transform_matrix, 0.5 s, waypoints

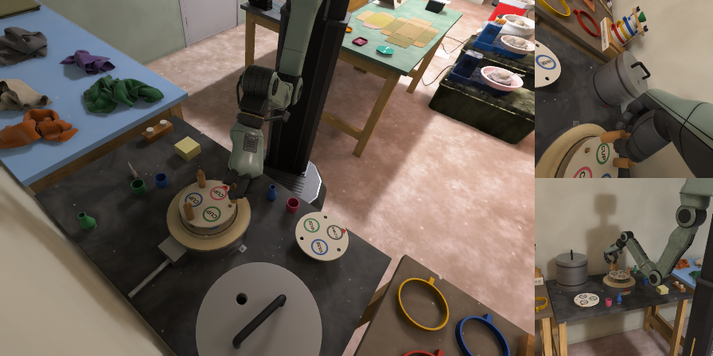R 655 -12 246, 18 -33 -93, 89 46 1, 15, tips 19 38 148, 31 72 150, 9 74 150, -13 51 67. Base. Camera 1050 161 816, -61 -14 -78, -32 95 8
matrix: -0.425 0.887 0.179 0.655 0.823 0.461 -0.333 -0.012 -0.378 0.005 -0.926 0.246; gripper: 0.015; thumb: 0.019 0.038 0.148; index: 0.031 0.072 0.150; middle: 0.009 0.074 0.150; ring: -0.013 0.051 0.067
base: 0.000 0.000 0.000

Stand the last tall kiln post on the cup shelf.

matrix: -0.395 0.905 0.158 0.644 0.838 0.425 -0.341 -0.032 -0.376 -0.003 -0.927 0.216; gripper: 0.001; thumb: 0.020 0.047 0.146; index: 0.030 0.067 0.148; middle: 0.008 0.069 0.148; ring: -0.013 0.051 0.068
base: 0.000 0.000 0.001
